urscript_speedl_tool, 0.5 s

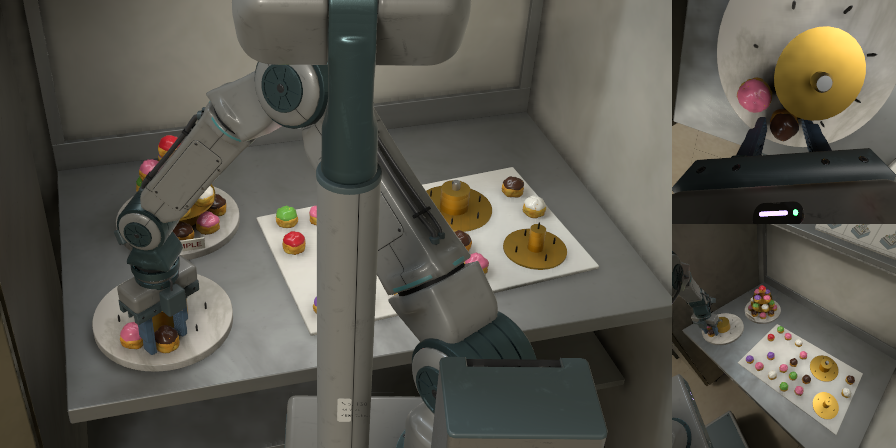R -249 1034 1070, 0 100 0, 71 0 70, 47. Camera 1068, 1 61 79, 100 -1 0

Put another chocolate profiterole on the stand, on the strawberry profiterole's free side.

speedl(in_tool([-0.017, 0.059, -0.083, 0.00, 0.00, -0.05]), a=5)
rq_move(140)
